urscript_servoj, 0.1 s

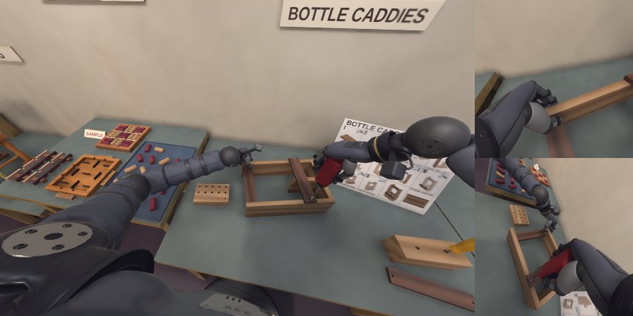R joints 86 54 -79 116 91 -61 0, 480 -125 279, 0 0 -100, 48 88 0, 36, tips 16 21 124, 21 73 125, 3 71 125, -12 70 121, -27 68 109. L joints 41 37 -57 100 21 -64 88, 606 134 86, 17 -39 -90, -92 -40 -1, 14, tips 15 -30 124, 21 -58 125, 4 -60 124, -12 -59 121, -28 -58 109. Torso joints 741. Base. Head 20 47. Camera 124 27 652, 64 23 -73, 34 -94 0
servoj([1.5002, 0.9501, -1.3774, 2.0197, 1.5942, -1.0681, -0.0048]) # right
rq_move(160) # right
set_thumb([0.016, 0.021, 0.124]) # right
set_index([0.021, 0.073, 0.125]) # right
set_middle([0.003, 0.071, 0.125]) # right
set_ring([-0.012, 0.070, 0.121]) # right
set_little([-0.027, 0.068, 0.109]) # right
servoj([0.7214, 0.6389, -0.9989, 1.7368, 0.3594, -1.1161, 1.5436]) # left
rq_move(219) # left
set_thumb([0.015, -0.030, 0.124]) # left
set_index([0.021, -0.058, 0.125]) # left
set_middle([0.004, -0.060, 0.124]) # left
set_ring([-0.012, -0.059, 0.121]) # left
set_little([-0.028, -0.058, 0.109]) # left
set_torso([0.741])
set_base([0.000, 0.000, 0.0000])
set_head([0.3462, 0.8202])

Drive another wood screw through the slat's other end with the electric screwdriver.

servoj([1.4924, 0.9521, -1.3824, 2.0185, 1.5873, -1.0613, -0.0026]) # right
rq_move(199) # right
set_thumb([0.020, 0.056, 0.112]) # right
set_index([0.021, 0.052, 0.119]) # right
set_middle([0.004, 0.061, 0.121]) # right
set_ring([-0.011, 0.065, 0.120]) # right
set_little([-0.027, 0.069, 0.109]) # right
servoj([0.7228, 0.6377, -0.9982, 1.7355, 0.3608, -1.1192, 1.5443]) # left
rq_move(255) # left
set_thumb([0.016, -0.045, 0.119]) # left
set_index([0.021, -0.051, 0.123]) # left
set_middle([0.004, -0.057, 0.123]) # left
set_ring([-0.012, -0.055, 0.119]) # left
set_little([-0.027, -0.056, 0.109]) # left
set_base([0.000, 0.000, 0.0001])
